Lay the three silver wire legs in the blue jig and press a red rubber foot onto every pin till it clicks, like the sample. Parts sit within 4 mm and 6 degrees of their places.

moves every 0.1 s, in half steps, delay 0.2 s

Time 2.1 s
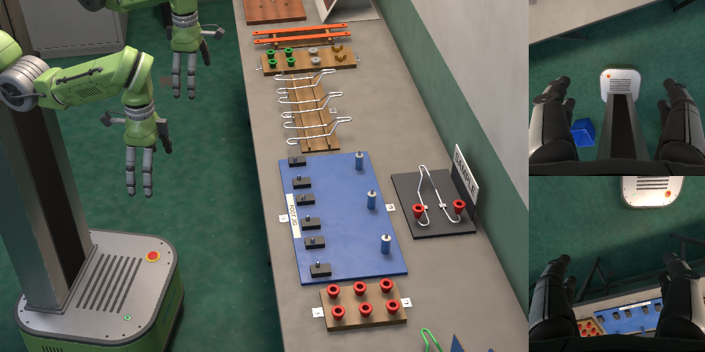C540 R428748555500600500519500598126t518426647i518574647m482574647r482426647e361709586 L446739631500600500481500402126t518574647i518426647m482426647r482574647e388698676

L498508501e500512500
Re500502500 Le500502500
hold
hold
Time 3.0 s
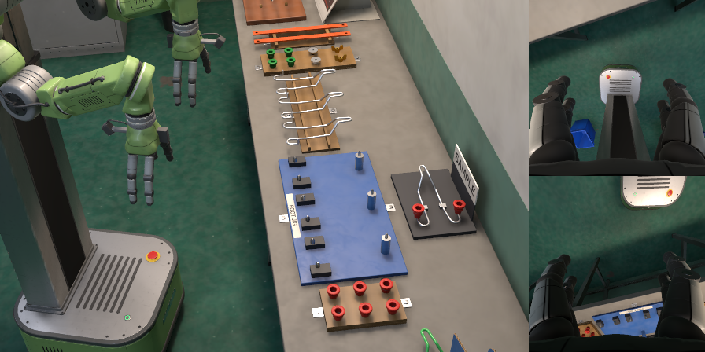C540 R428752555500600500519500598126t518426647i518574647m482574647r482426647e362715584 L446743631500600500481500402126t518574647i518426647m482426647r482574647e388704674

B522468516
B527461519
B530456522
B533452524
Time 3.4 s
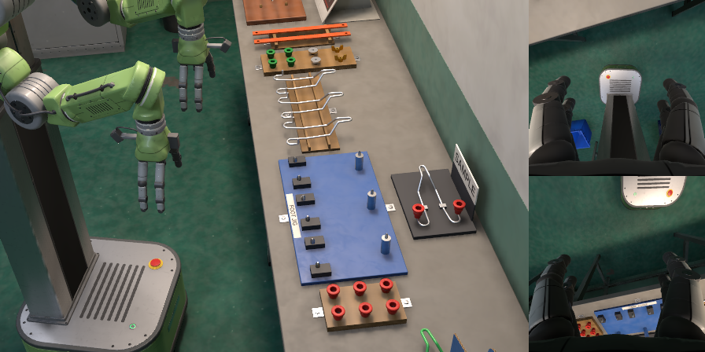C540 R437752545500600500515500599126t518426647i518574647m482574647r482426647e372715569 L452743622500600500485500401126t518574647i518426647m482426647r482574647e393704661

B535448526
B538446527
B539445528
B538444527
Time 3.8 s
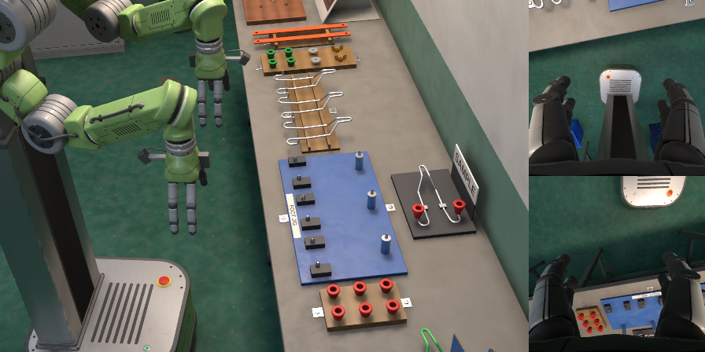C540 R453752530500600500508500600126t518426647i518574647m482574647r482426647e384715552 L462743607500600500492500400126t518574647i518426647m482426647r482574647e400704645

B537445527
B536448526
B535451525
B531455523
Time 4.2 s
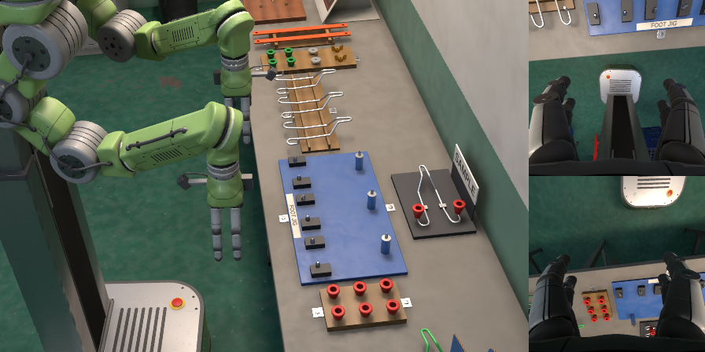C540 R474752511500600500500500600126t518426647i518574647m482574647r482426647e403715528 L477743589500600500500500400126t518574647i518426647m482426647r482574647e412704622

B527459520
B523466517
B519472514
B514480510
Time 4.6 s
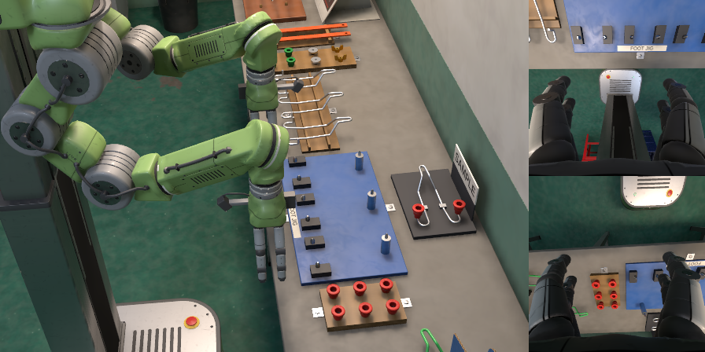C540 R493753498500600500493500600126t518426647i518574647m482574647r482426647e421715510 L491743576500600500507500400126t518574647i518426647m482426647r482574647e422704604

B508487506
B503495502
hold
hold
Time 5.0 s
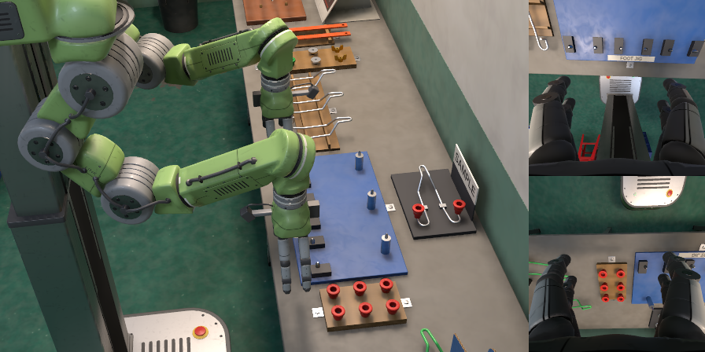C540 R502753492500600500489500599126t518426647i518574647m482574647r482426647e429715502 L497743570500600500510500401126t518574647i518426647m482426647r482574647e428704596

R498498502
hold
hold
hold
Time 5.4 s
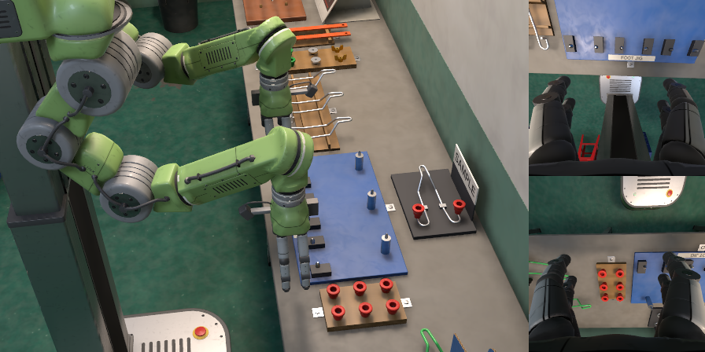C540 R502752493500600500489500599126t518426647i518574647m482574647r482426647e430715502 L496743571500600500511500401126t518574647i518426647m482426647r482574647e428704596

hold
hold
hold
hold
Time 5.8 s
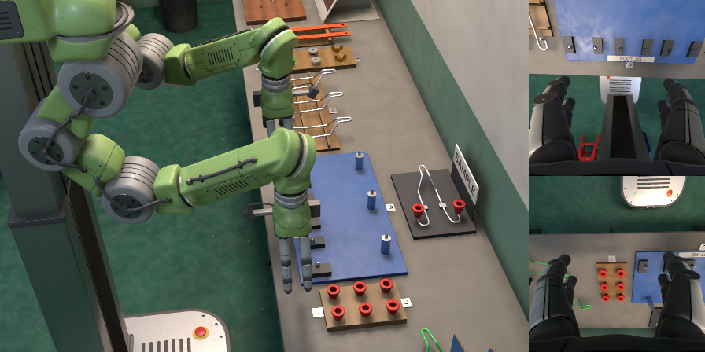C540 R502752492500600500489500599126t518426647i518574647m482574647r482426647e430715502 L497743570500600500511500401126t518574647i518426647m482426647r482574647e428704596

hold
hold
hold
hold
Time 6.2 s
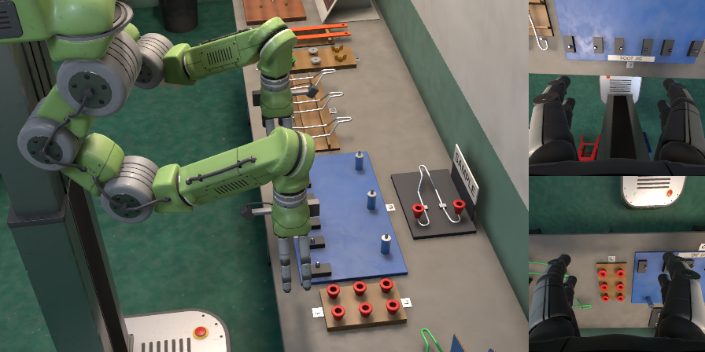C540 R502752492500600500489500599126t518426647i518574647m482574647r482426647e430715502 L497743570500600500511500401126t518574647i518426647m482426647r482574647e428704596

hold
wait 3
R518498493500506500500t500505500i500495500m500495500r500505500 L503504522500484500500t500494500i500506500m500506500r500494500
R540498487500514500500t500511500i500489500m500489500r500511500e542492495 L505508546500466500500t500489500i500511500m500511500r500489500
R555498482500518500500t500512500i500489500m500489500r500511500e554486492 L510512568502448500500t500488500i500512500m500512500r500488500
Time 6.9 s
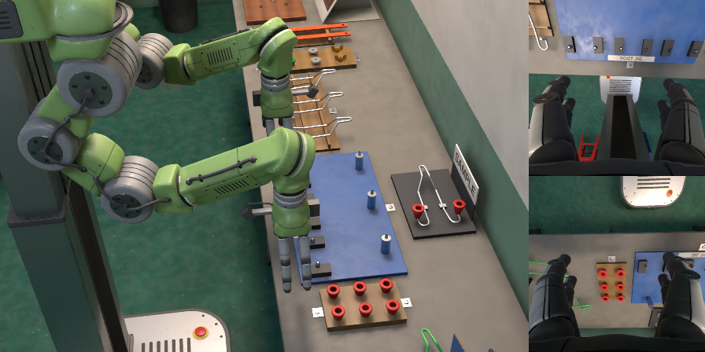C540 R503752492500600500490500600126t518426647i518574647m482574647r482426647e432715501 L497743571500600500512500401126t518574647i518426647m482426647r482574647e428704596

R563496482500520500500t500510499i500489499m500489499r500511499e560480490 L513516584502434500500t500491500i500511500m500511500r500489500
R567496480500522498500t500507500i500489500m500489500r500511500e562482488 L515518594502430500500t500493500i500511500m500511500r500489500e500514512
R567496478500524498500t500505500i500489500m500489500r500511500 L513518596504428500500t500495500i500511500m500511500r500489500e502506512
R567496478498524498500t500505500i500488500m500488500r500512500e538498493 L513518594504428498500t500495500i500511500m500511500r500489500e506504512
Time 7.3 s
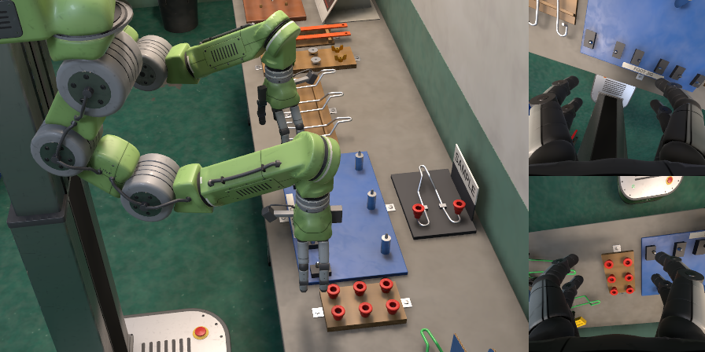C540 R514752489499600500502500600106t518439647i518561647m482561647r482439647e441712500 L499746584500600500546500411106t518561647i518439647m482439647r482561647e428707598

R567494478498522498500t500506500i500489500m500489500r500511500e568494486 L513518594504428498500t500494500i500511499m500511499r500489499e504500506
R567494478500522500500t500507500i500489500m500489500r500511500 L513518594504428498500t500493499i500511494m500511494r500489494
R569496478500524498500t500508500i500488500m500488500r500512500 L515518594504428498500t500492500i500512490m500512490r500488490
R569496478500524498500t500509500i500488500m500488500r500512500 L515516594504428498500t500491499i500511487m500511487r500489487
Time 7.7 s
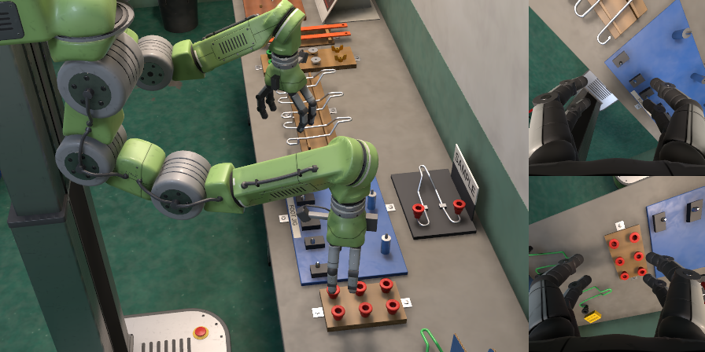C540 R529752484499600500520500598085t518446647i518548647m482548647r482452647e456709497 L503750605500600502586501449087t518554647i518452647m482452647r482548647e429708601

R567496480500524498500t500509500i500488500m500488500r500512500 L515518594504428498500t500491495i500504493m500504493r500496493
R559500480498526498500t500509500i500488500m500488500r500512500 L513518594504428498500t500491491i500503494m500503494r500497494
R551506482500526498500t500510500i500495500m500495500r500505500 L513516594504428498500t500491488
R544520487500518496500t500512500i500495500m500495500r500505500 L513516594506428496500t500495494
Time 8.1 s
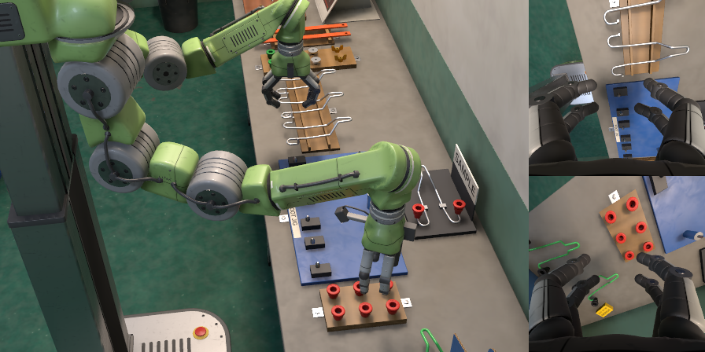C540 R545751479499600500537500593062t518456647i518534647m482534647r482466647e472707493 L506754626499600503600501503061t518543645i518466635m482466635r482534635e435711605

R536534489t500512500 L513516594506428496500t500497495
R520542493t500502500i500493499m500493499r500507499 L513518594504428496500t500498498i500501500m500501500r500499500
R506540498t500502500i500499500m500499500r500501500 L515518594504428494500t500498502i500505499m500505499r500495499
R500526500t500502500 L515516594504428494500t500501501i500499500m500499500r500501500
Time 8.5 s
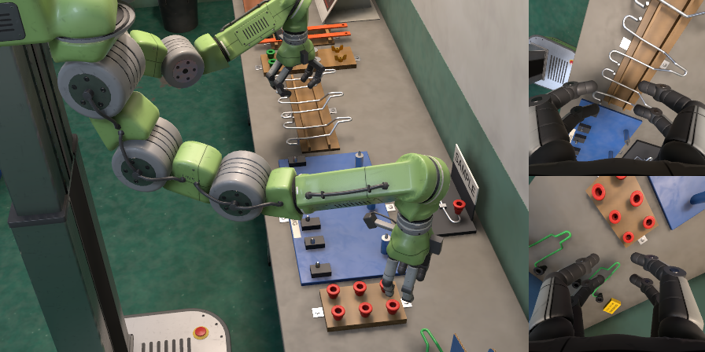C540 R555756475499600500549500587041t518470647i518527647m482527647r482473647e481706491 L510759647499600505583498555052t518535635i518467632m482467632r482533632e442714612

R498510500t500504500 L515516592504428494500t500500499i500499500m500499500r500501500
L513516590506428494500t500499497
R496500500500500500500 L513516584506430494500t500498497
L510514564504436494500
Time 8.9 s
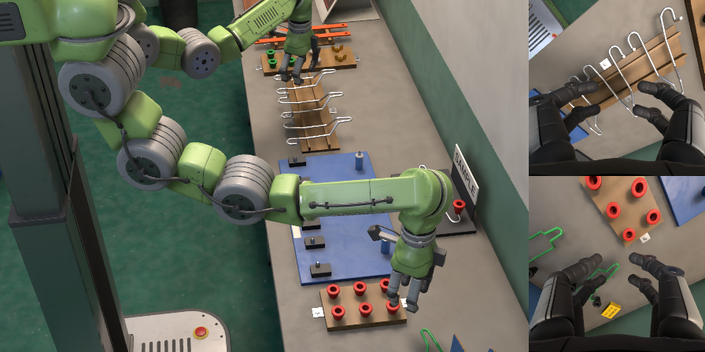C540 R557762475500600500549500587036t518473647i518526647m482526647r482474647e481708491 L514763670499600506535494594050t518534634i518468632m482468632r482532632e452715625

L507516542504446494500t500500499
L505528532502468496500
L503540530
L503544520
